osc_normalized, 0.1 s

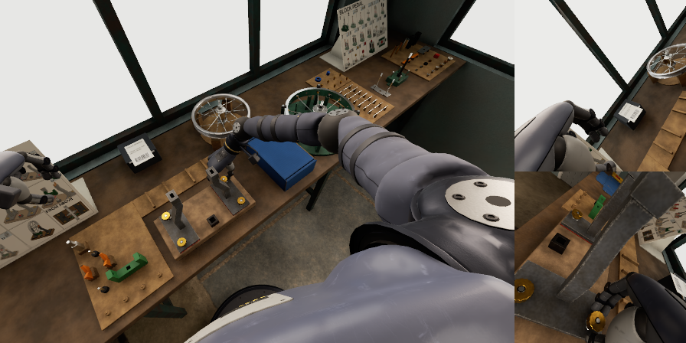R 554 -117 63, -1 0 -100, -2 100 0, 24, tips 15 26 124, 24 64 125, 6 65 125, -10 40 66, -21 39 59. L 501 238 380, 20 -6 -98, -94 25 -21, 33, tips 15 -23 124, 24 -71 126, 6 -71 126, -10 -40 66, -21 -39 60. Base. Head -27 57. Camera 113 -32 774, 49 -25 -84, -45 -89 0

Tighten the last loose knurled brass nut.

[0.000, 0.000, 0.000, 0.000, 0.000, -0.021, 0.52, 0.001, -0.014, 0.000, 0.000, -0.008, 0.000, 0.000, 0.008, 0.000, 0.000, 0.000, 0.000, 0.000, 0.000, 0.000, 0.000, 0.000, 0.000, 0.000, 0.000, 0.000, 0.31, 0.000, 0.000, 0.000, 0.000, 0.000, 0.000, 0.000, 0.000, 0.000, 0.000, 0.000, 0.000, 0.000, 0.000, 0.000, 0.000, 0.000, 0.000, 0.000, 0.000]
